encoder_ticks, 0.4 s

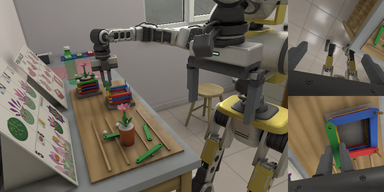R joints 115 86 -107 100 -87 97 126, 371 -468 1004, 0 0 -100, -93 37 0, 14. L joints 129 31 -109 88 -57 94 -127, 447 140 1152, 0 0 -100, 0 -100 0, 110. Torso joints 411. Base. Camera 770 339 1355, -54 -72 -43, -78 62 -7
3353,3025,828,3187,1056,3153,3482,14,3519,2396,810,3045,1399,3123,600,110,411,0,0,2048

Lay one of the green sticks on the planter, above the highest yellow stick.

3316,3033,812,3195,1042,3102,3482,11,3519,2396,810,3045,1399,3123,600,110,411,0,0,2048
